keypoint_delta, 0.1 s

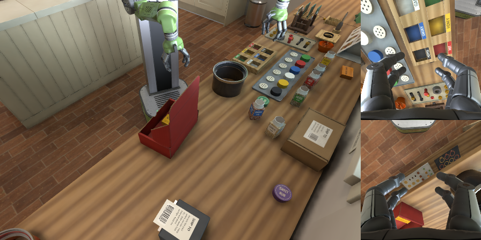R -19 604 859, 14 99 2, 95 -14 29, 65, tips 18 -41 146, 18 40 146, -18 40 146, -18 -41 147. L 515 577 1107, 0 100 0, -51 0 86, 68, tips 18 42 146, 18 -41 147, -18 -42 147, -18 42 147. Base. Camera 727, 0 77 64, 100 0 0

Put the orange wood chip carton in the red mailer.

R500500500496501499505499501t500499500i500500500m500501500r500500500 L500500500498500504503500496t500500500i500500500m500500500r500501500 B489556464
